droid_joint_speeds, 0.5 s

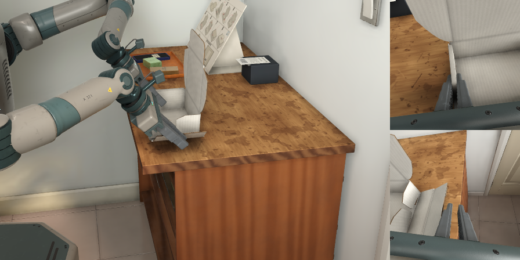R joints 97 64 -89 118 74 -58 56, 668 -279 61, 60 31 -74, 16 -95 -26, 14. L joints 109 25 -107 127 61 -88 114, 607 95 32, 64 11 -76, 17 -99 0, 9. Torso joints 485. Base. Camera 658 -1579 682, 3 91 -41, 100 -4 0

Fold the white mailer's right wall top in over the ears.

[0.18, -0.32, 0.10, 0.09, 0.01, -0.29, 0.40, 0.69, 0.00, 0.00, 0.00, 0.00, 0.00, 0.00, 0.00, 1.00, 0.000, 0.000, 0.000, 0.000]
